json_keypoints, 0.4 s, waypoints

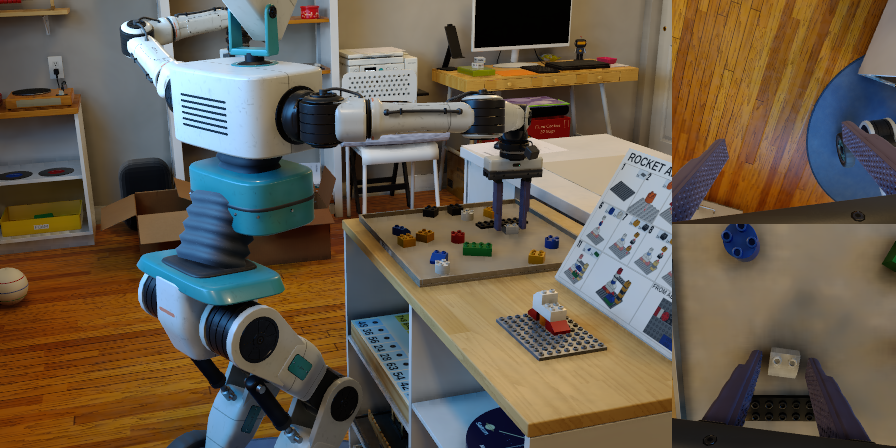R 568 -312 27, 0 0 -100, -83 56 0, 50. L 383 503 238, 0 0 -100, 0 -100 0, 128. Base. Camera -940 -1389 640, 63 71 -32, 74 -67 -3
{"right": {"points": [568.5, -312.0, 146.7, 596.7, -331.6, 26.6, 539.1, -292.6, 26.9]}, "left": {"points": [382.6, 503.3, 358.3, 382.9, 429.3, 238.3, 382.5, 577.3, 238.2]}, "base": [0.0, 0.0, 0.000]}

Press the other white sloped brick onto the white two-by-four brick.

{"right": {"points": [568.7, -311.9, 146.9, 580.6, -320.3, 26.9, 556.1, -303.7, 26.9]}}
